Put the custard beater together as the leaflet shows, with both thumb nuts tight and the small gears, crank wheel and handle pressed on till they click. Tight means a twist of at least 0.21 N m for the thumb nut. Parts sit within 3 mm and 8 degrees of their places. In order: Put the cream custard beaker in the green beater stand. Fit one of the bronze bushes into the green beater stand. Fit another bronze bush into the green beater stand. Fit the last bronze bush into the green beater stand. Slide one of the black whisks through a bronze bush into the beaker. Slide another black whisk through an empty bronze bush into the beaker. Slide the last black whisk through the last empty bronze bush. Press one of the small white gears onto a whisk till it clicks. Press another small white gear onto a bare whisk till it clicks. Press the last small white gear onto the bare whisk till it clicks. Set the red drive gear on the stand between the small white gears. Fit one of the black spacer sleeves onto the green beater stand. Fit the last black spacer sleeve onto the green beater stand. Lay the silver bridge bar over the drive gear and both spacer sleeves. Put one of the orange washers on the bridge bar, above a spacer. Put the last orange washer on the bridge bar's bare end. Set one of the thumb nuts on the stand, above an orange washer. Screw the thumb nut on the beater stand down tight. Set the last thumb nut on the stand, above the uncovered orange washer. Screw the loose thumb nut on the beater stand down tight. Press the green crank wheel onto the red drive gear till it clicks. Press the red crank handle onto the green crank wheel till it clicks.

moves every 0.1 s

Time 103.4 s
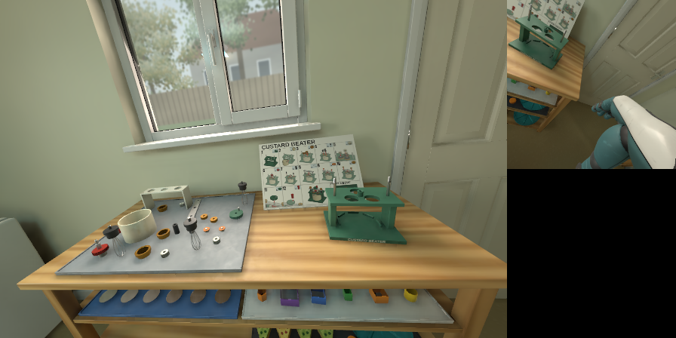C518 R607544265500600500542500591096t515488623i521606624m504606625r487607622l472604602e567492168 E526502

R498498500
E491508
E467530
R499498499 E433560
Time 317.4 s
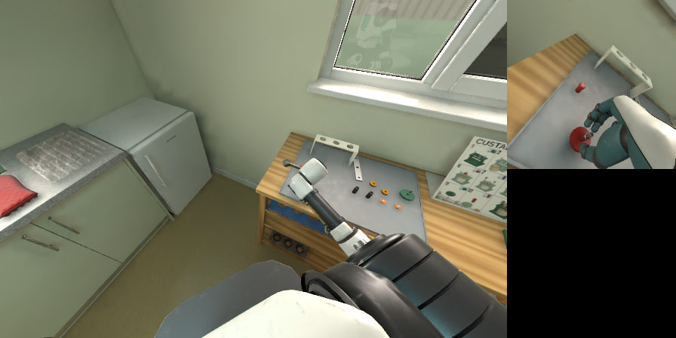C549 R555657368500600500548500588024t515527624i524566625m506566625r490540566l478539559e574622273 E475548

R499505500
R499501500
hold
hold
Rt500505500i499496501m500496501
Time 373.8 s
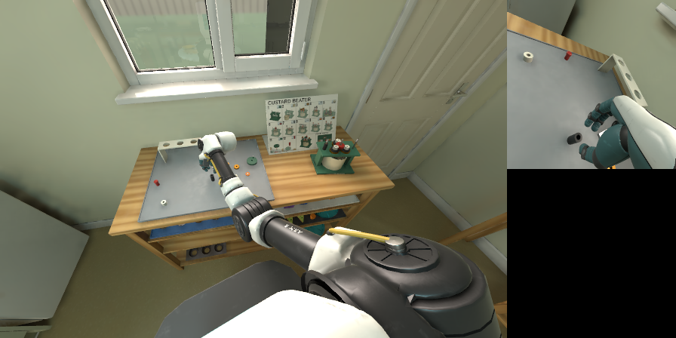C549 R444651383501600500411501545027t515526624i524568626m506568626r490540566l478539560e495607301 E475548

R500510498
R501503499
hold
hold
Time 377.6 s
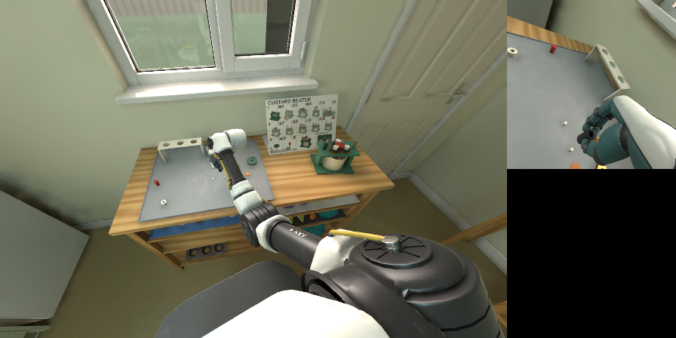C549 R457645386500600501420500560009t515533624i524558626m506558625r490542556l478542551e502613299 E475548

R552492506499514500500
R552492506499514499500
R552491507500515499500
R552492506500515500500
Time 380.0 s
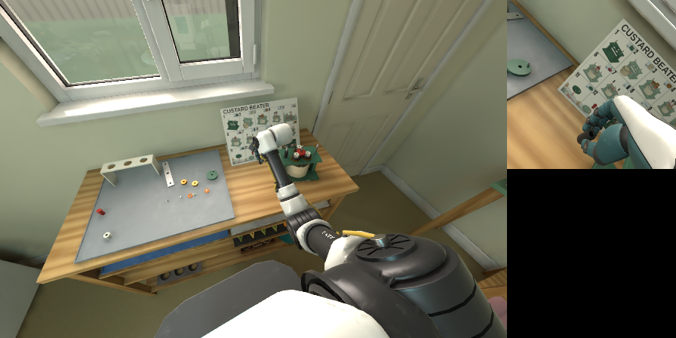C549 R502639391500600500453500588009t515533624i524558626m506558625r490543556l478542551e531620299 E475548

B503484493
hold
Rt502514496i498489496
hold
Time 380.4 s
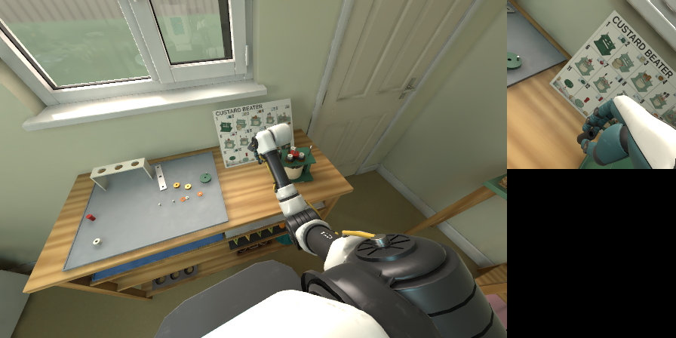C549 R502639391500600500453500588009t515533624i524558626m506558625r490543556l478542551e532620299 E475548

hold
hold
hold
hold
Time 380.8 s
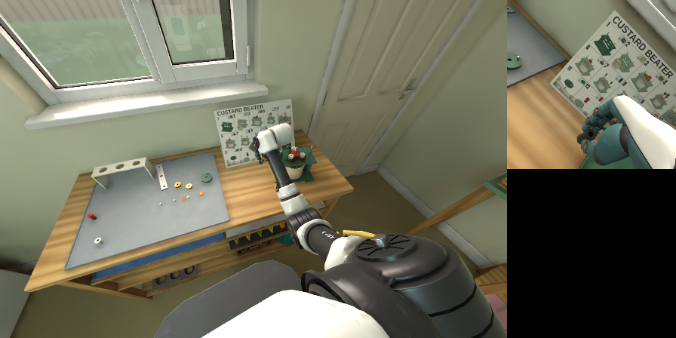C549 R503639392500600500453500588009t515533624i524557626m506558625r490543556l478542551e533620300 E475548

hold
hold
hold
R502488501500502500500
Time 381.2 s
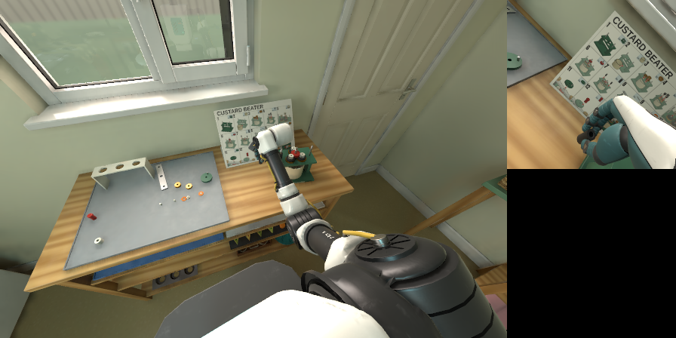C549 R503639392500600500453500588009t515533624i524557626m506558625r490543556l478542551e533620300 E475548

R505479505500504500500
R514476517500507500500
R523481527500508500500
R533482533500509500500
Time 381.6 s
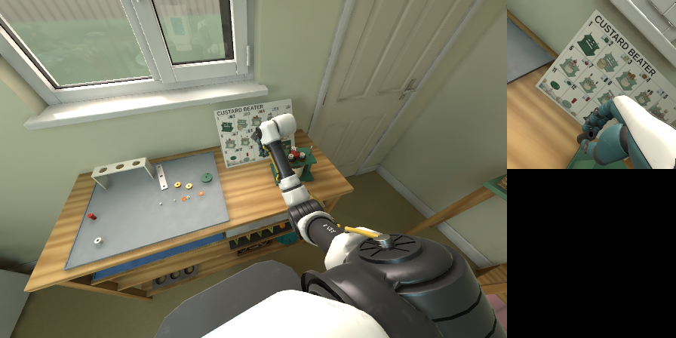C549 R508631399500600500461501592009t515533624i524557626m506558625r490543556l478542551e535615307 E475548

R539482531500510500500
R543480524501510500500
R546479517501510500500
R549478510501510500500
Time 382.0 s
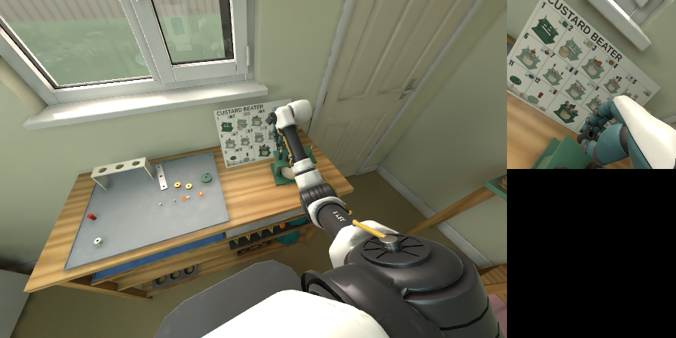C549 R526624410500600499474501597009t515533624i524557626m506558625r490543556l478542551e544607314 E475548

R550478504501510500500t502515495m501495498
R550479496501511500500
R548480489500510500500
R545482483500510499500
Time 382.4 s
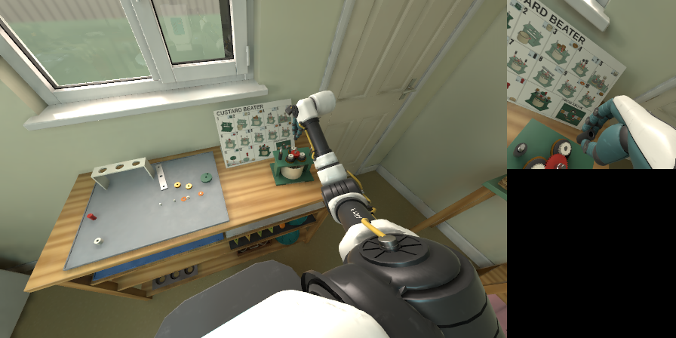C549 R547616410500600500489500599009t515533624i524557626m507558626r490543556l478542551e560602313 E475548

R541484478500509499500
R532490478500507500500
R524496482500506500500
R513504489500504500500
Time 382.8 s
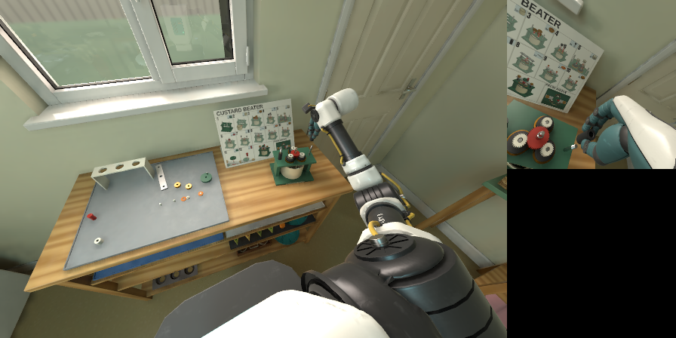C549 R561613402500600500500500600009t515533624i524557626m507558626r490543556l478542551e578597306 E475548

R504509495500502500500
R500508499
hold
hold
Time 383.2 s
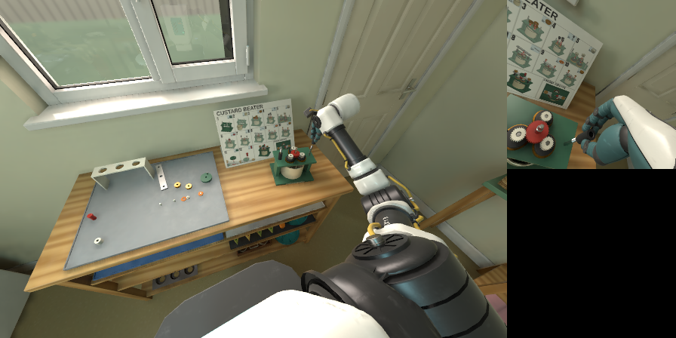C549 R563616401500600500502500600009t515533624i524557626m507558626r490543556l478542551e581597303 E475548

hold
hold
R499499498
R498500498501500500500
R497502498
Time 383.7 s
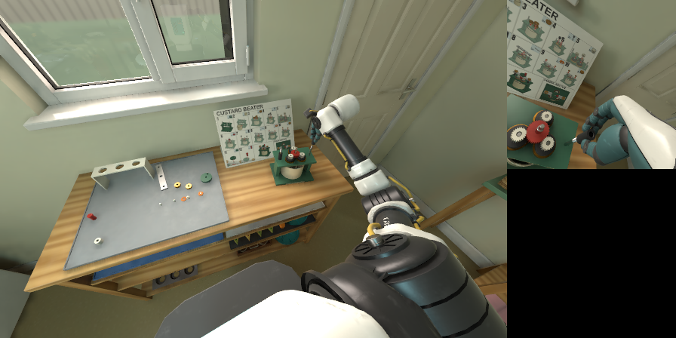C549 R562616401500600501502499600009t515533624i524557626m507558626r490543556l478542551e581597303 E475548

R498503498501500500500t503515495m499494497
R499504499501500501500
R499503499
R499503499
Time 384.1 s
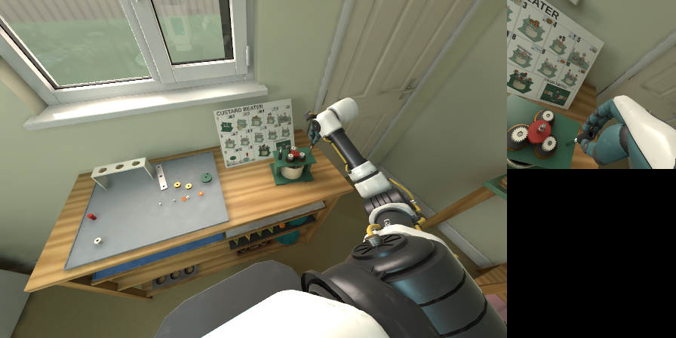C549 R562619401499600502502498600009t515533624i524557626m506558625r490543556l478542551e582598302 E475548

R499504499
R499504499
R499503499
R499502499
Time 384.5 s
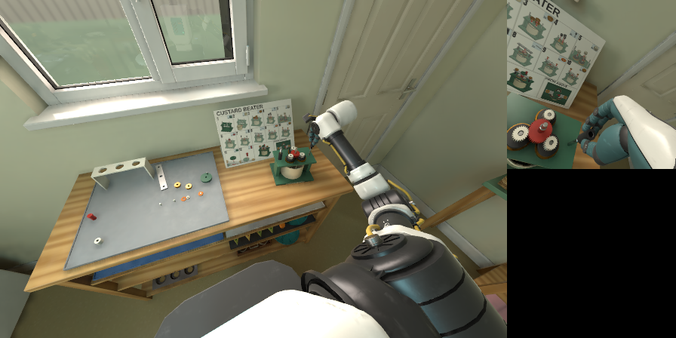C549 R562621401499600502502498600009t515533624i524557626m506558625r490543556l478542551e581599301 E475548

hold
hold
hold
R499501498
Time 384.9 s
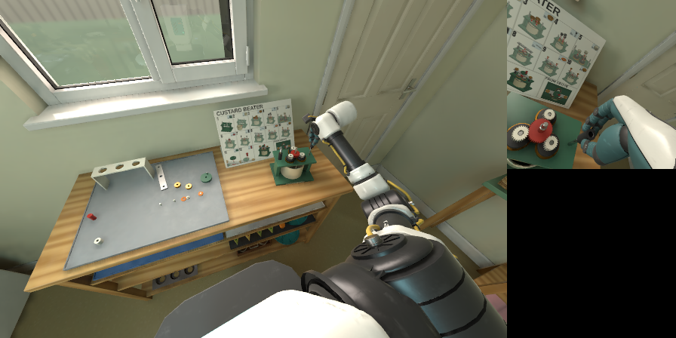C549 R562621401499600502502498600009t515533624i524557626m506558625r490543556l478542551e581599301 E475548

R500505499
R500510499
R499513499
R499515499
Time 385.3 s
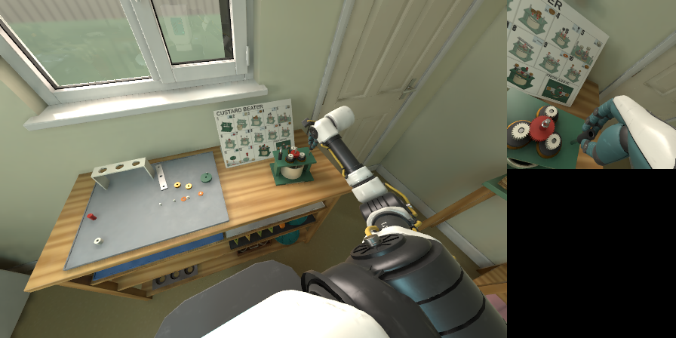C549 R562626401499600502502498600009t515533624i524557626m506558625r490543556l478542551e580601300 E475548

R499515498
R499514498
R499512498
R498510498
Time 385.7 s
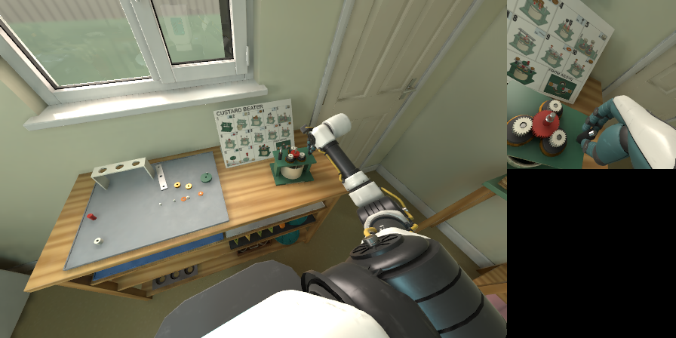C549 R562632401499600502502498600009t515534624i524557626m506558625r490543556l478542551e579603299 E475548

R499507498
R499505498
R499504499500500499500
hold
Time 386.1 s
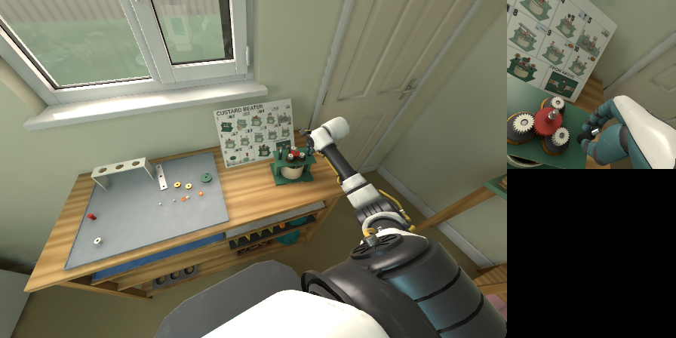C549 R562635401500600502502498600009t515534624i524557626m506558625r490543556l478542551e578605298 E475548

hold
hold
Rt502507498i498494498m500497499
Rt499500500i500499500m500499500
Rt500498500i500502500m500502500
